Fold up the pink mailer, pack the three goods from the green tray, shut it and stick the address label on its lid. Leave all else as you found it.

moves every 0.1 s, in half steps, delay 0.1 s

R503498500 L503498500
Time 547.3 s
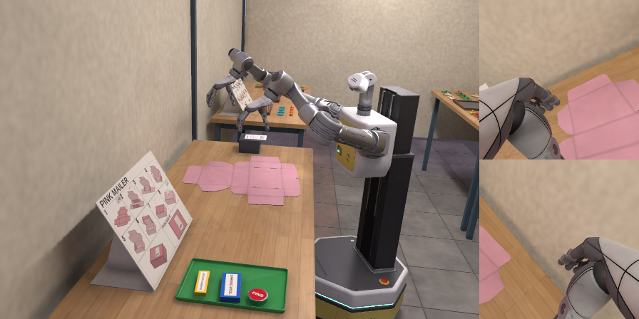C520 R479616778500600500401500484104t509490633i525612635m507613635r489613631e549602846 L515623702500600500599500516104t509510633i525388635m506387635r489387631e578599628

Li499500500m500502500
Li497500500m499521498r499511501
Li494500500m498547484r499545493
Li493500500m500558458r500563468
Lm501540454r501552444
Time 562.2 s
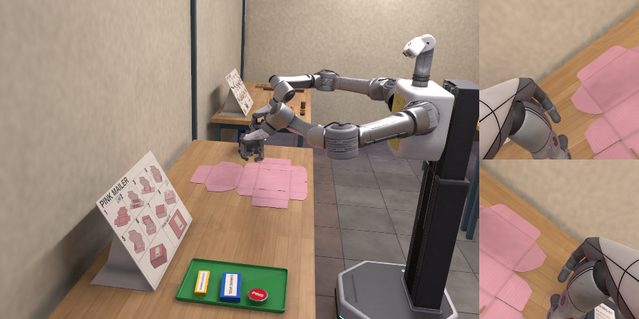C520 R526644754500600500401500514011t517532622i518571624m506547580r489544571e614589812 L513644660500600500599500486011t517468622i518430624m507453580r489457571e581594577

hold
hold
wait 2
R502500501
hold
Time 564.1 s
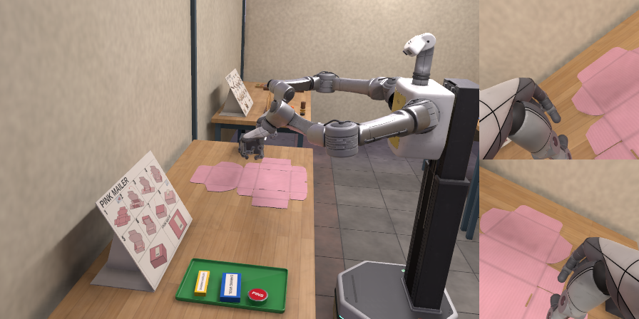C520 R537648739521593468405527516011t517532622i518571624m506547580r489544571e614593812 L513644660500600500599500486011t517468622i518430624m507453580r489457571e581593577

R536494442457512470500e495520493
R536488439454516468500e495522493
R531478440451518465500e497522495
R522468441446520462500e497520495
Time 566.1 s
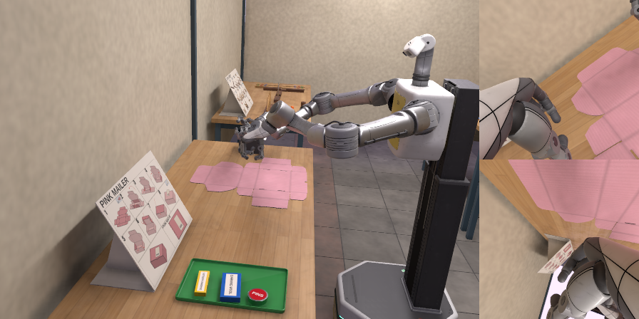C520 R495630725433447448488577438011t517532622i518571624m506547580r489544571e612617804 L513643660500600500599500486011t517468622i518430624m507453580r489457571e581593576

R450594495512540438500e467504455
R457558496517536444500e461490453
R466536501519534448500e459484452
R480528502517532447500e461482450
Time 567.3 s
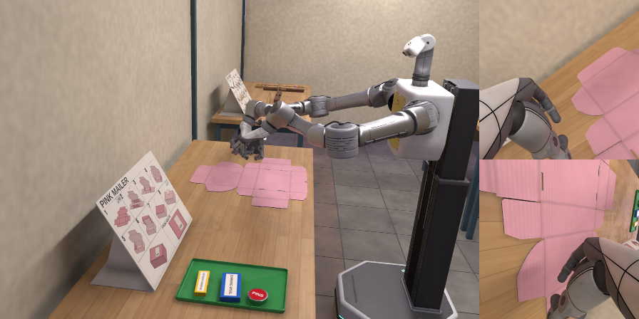C520 R494666748434574514521536409011t517532622i518570624m506547580r489544571e602619788 L513643660500600500599500486011t517468622i518430624m507453580r489457571e581593576

R565496527450540441500e507512503
R561488521455532448500e506510502
R556484517461526453500e504508501
R550480512466520460500e503506500
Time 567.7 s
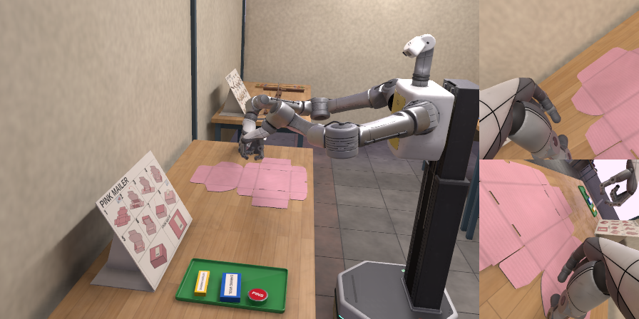C520 R508666752471596497501497400011t517532622i518570624m506547580r489544571e605622791 L512643660500600500599500486011t517468622i518430624m507453580r489457571e581593576

R542480508471514466500e500504497
R535482508477510474500e497504497
R525484507484506479500
R519488505489504486500
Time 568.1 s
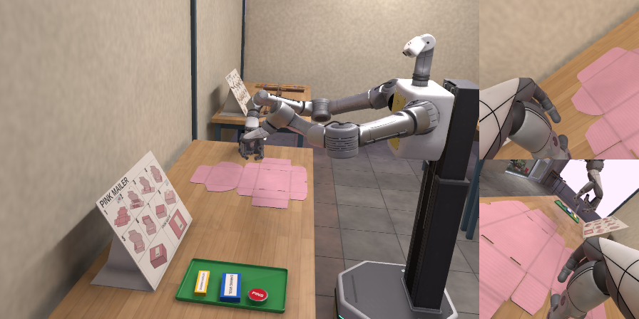C520 R517662753492598480489479403011t517532622i518570624m506547580r489544571e607624793 L513644660500600500599500486011t517468622i518430624m507453580r489457571e581593576

R512492502493502492500
hold
hold
L497500500502516501500
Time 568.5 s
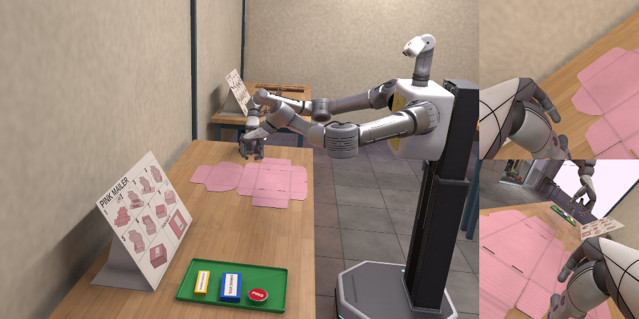C520 R519661754497597476486476404011t517532622i518570624m506547580r489544571e607624793 L513643660500600500599500486011t517468622i518430624m507453580r489457571e581593576

L490502502505530504500
L487504503506536505500
L489504501505536504500
L489504501505536504500
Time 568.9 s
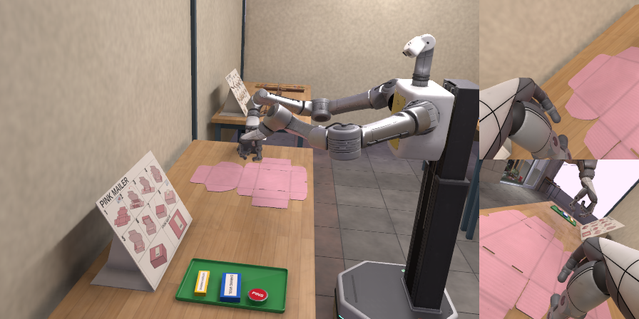C520 R519661754497597476486476404011t517532622i518570624m506547580r489544571e607624793 L510645661498600503594502466011t517468622i518430624m507453580r489457571e582594574

L490506502506536505500
L492508504506536505500
L492510501505534504500
L494510501506534502500e499494502
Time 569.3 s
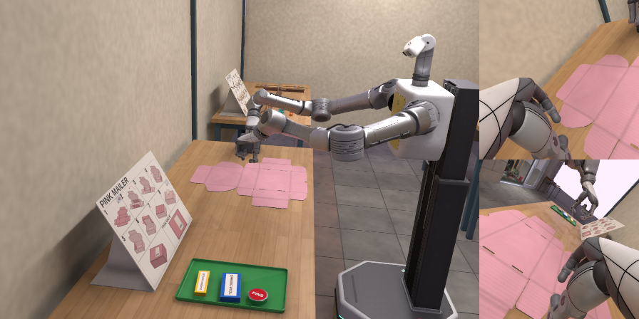C520 R519661754497597476486476404011t517532622i518570624m506547580r489544571e607624793 L507647661497600507579507440011t517468622i518430624m507453580r489457571e584594572

L494512501507536503500e497492503
L497512500506536505500
L498512499505534504500
L500512500505534504500
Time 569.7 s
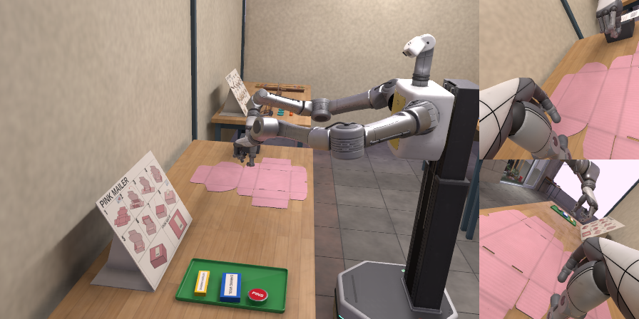C520 R519661754497597476486476404011t517532622i518570624m506547580r489544571e607624793 L506649661497599512563511423011t517468622i518430624m507453580r489457571e584593572

L500512500505536504500
L500514500505536504500
L500514500505536504500
L503514500505536504500
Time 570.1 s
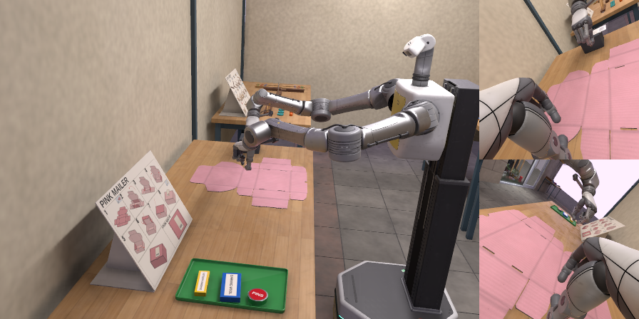C520 R519661754497597476486476404011t517532622i518570624m506547580r489544571e607624793 L506653662498599516541516410011t517468622i518430624m507453580r489457571e583595574

L503514500505536504500
L501514498505536504500
L501514498505536504500
L503512500505536504500
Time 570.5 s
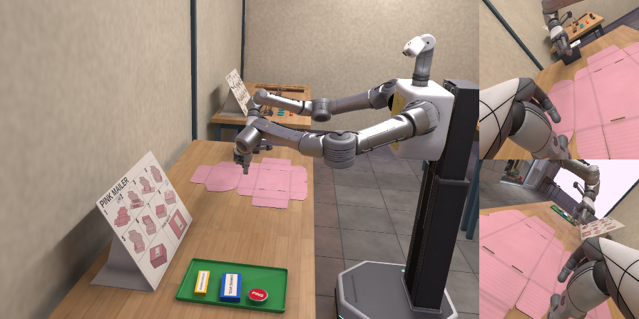C520 R519661754497597476486476404011t517532622i518570624m506547580r489544571e607624793 L505656661500598521512521403011t517468622i518430624m507453580r489457571e580603581

L503514500505536504500e477516551
L502518501505532504500
L502520501502526504500
L503514500500516503500
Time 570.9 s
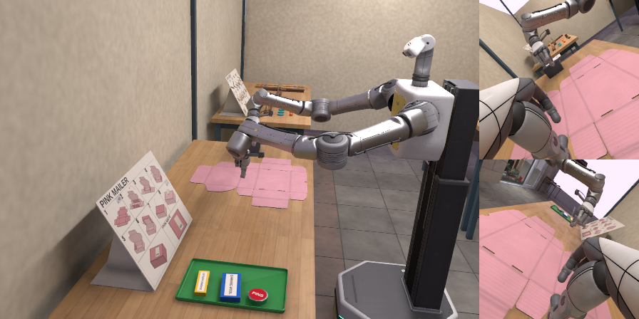C520 R519661754497597476486476404011t517532622i518570624m506547580r489544571e607624794 L506660662503597524491524403011t517468622i518430624m507453580r489457571e577606587

hold
hold
hold
hold
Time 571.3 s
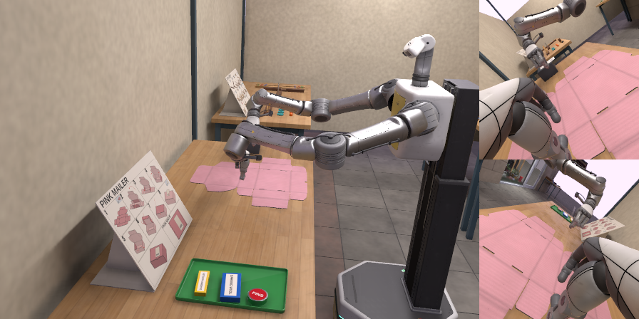C520 R519661754497597476486476404011t517532622i518570624m506547580r489544571e607624794 L506661662503597524486524404011t517468622i518430624m507453580r489457571e576607590

R504526498 L503526500
R505556497 L504556498
R505572497 L505574497
R505570497 L505572497
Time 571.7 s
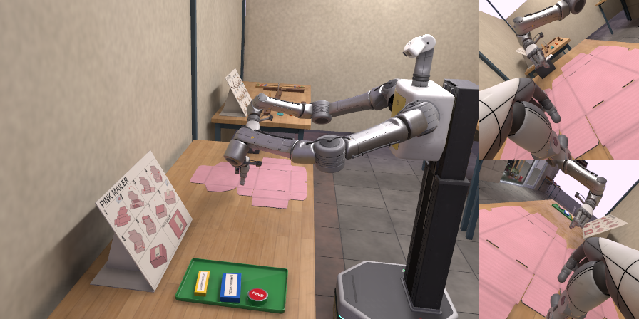C520 R519669754497597476486476404011t517532622i518570624m506547580r489544571e608626792 L506669661503597524486524404011t517468622i518430624m507453580r489457571e576610591

R508560496 L505560497
R508546496 L505546497e496518527
R506530499 L506530499
R503520500 L506520499
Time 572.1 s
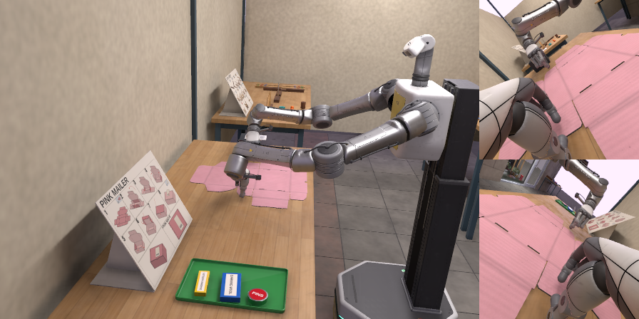C520 R520681753497597476486476404011t517532622i518570624m506547580r489544571e608631789 L506682661503597524486524404011t517468622i518430624m507453580r489457571e577617595

R503516500 L503516500
R503512500 L503514500
R503514497t500499501
R503512497 L503512503
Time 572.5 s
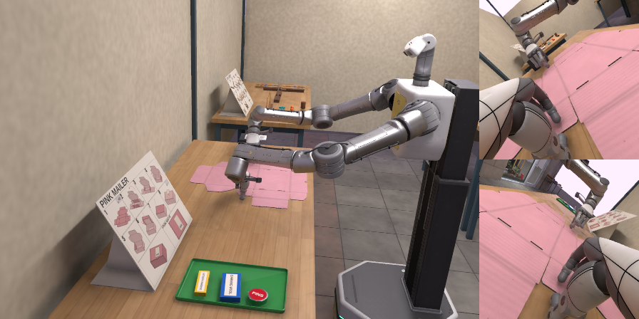C520 R520683753496597476487476404009t517533620i518570624m506547580r489544571e608631787 L506683660503597524486524404009t517467621i518430624m507453580r489457571e577618597

Rt499498503 Lt500502503
Rt499497503 L503512503501500498500t499503503
hold
Rt499496503 Lt499503503
R503510497 L503512503t499504504
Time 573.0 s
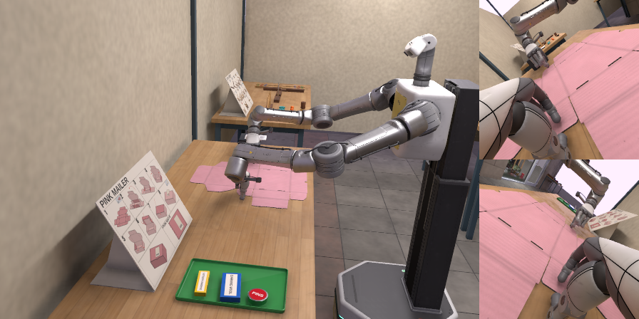C520 R520683753497597477487477404009t517533621i518570624m506547580r489544571e607631787 L506683660503597523486524404009t517467621i518430624m507453580r489457571e576618597

R502504494 L503506505
R500500490t499496503 L504502511
R500500487 L504502514t499504503
R500500484 L504504514
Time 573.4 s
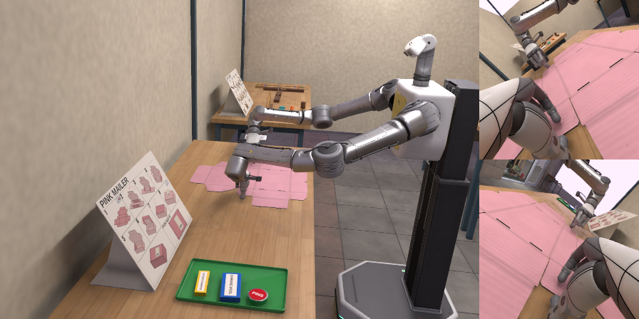C520 R520683752497597477486477404013t516530623i518570624m506547580r489544571e607632787 L506683662503597523486523404012t516470623i518430624m507453580r489457571e576618597

R500502484 L506506515
R501502486 L506506515t500500501
R502498491t500500501 L504502511
R502492494t500501500 L505496507t500499500
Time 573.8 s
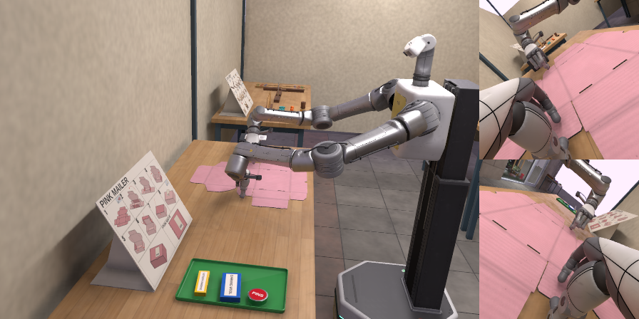C520 R520682750497597477487476404014t516529624i518570624m506547580r489544571e607632786 L507682664503597523486523404013t516471624i518430624m507453580r489457571e576618597

R503486497t500503500 L503490505
R501480496t501504499 L503482505t501497499
R502474494t501505498 L505474507t501495499
R503470490t501506498 L507470508t501494498
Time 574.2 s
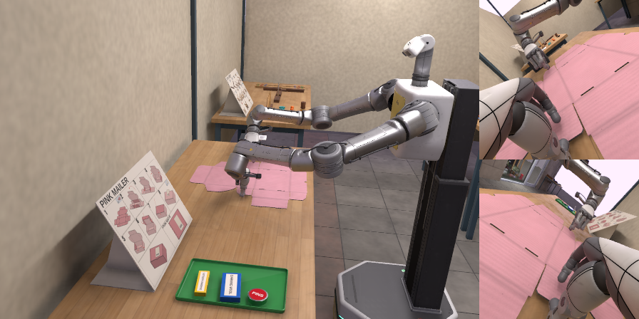C520 R519679749497597476486476404015t516527624i518570624m506547580r489544571e608632788 L507680665503597524486524404015t516473624i518430624m507453580r489457571e576617596

R503468487t501507498 L506468512t502493498
R501468486t501508498 L506468515t502492498
R499470482t502509497 L506468521t502491497
R499470473 L507468526t502490497e490482512
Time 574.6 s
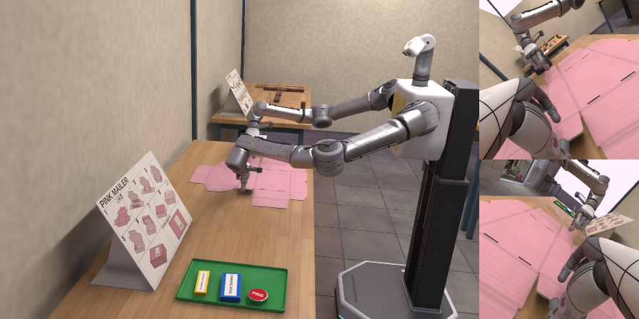C520 R519673747497597476486476404014t516528623i518570624m506547580r489544571e608630788 L507674666503597524486524404015t516473623i518430624m507453580r489457571e576614594

R498470468t502509498 L506468533t502489497
R499474463t502509498 L510474539
R497482459 L512480543t502491499
R497486456497500500500t501505500 L512486546
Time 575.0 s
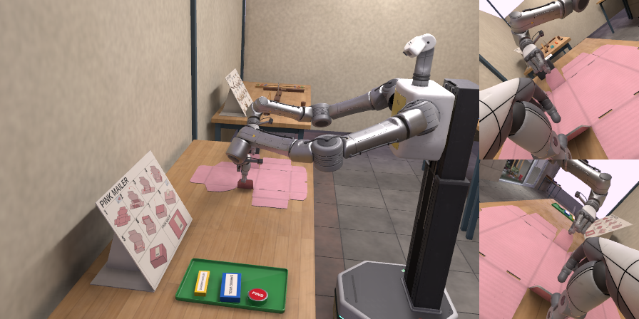C520 R518668742497597476486476404008t517535620i518570624m506547580r489544571e607629788 L508668672503597524486524404008t517466620i518430624m507453580r489457571e575611595

R496490453492502501500 L511490547510500498500
R496492453483502502500t500499502 L511494547518500497500t500501502
R496498453479500504500t499496503 L511500547521500496500t499503503
R497504456479500504500t499495503 L510506544521500496500t499505503
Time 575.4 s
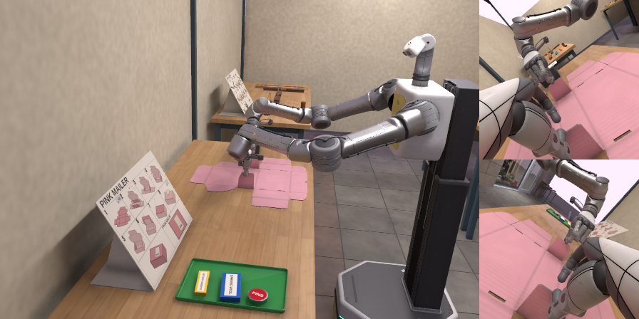C520 R517666732496595469486469406004t518538620i518570624m506547580r489544571e605631784 L509666682505595531486532406003t518461620i518430624m507453580r489457571e574613598

R497512459479500504500t499494502 L510514542522500498500t499506503
R497522462479500504500t499494502 L508522538522500498500t499507503
R498532468478500502500t499494502 L507532529521500496500t499507502
R500538474479500504500t499497501 L507536523520500498500t499505501e504534539
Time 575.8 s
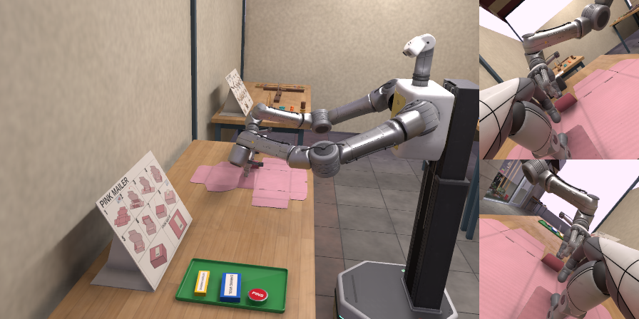C520 R515670722494588453487453413011t517532623i518570624m506547580r489544571e605636777 L511670692507588547487548413010t517467623i518430624m507453580r489457571e575622605

R502538478481500505500t500498500 L508536522520500498500
R502534481485500503500 L506530521517500498500t500502500
R501526486489500501500 L506528515
R502522488 L504524511t500500499
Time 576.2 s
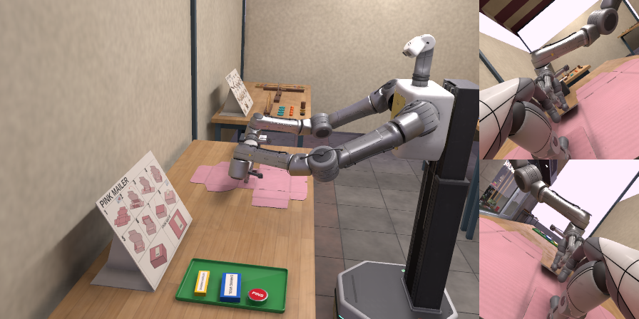C520 R515677718492582444488443418013t516530623i518570624m506547580r489544571e605639773 L511677696509582556488557419013t516470623i518430624m507453580r489457571e576627610

R502516494t500501499 L505516507
R504514495 L503514505t500499499
R503494500 L503496500501500498500
R504470508t500501499e502494520 L502472491
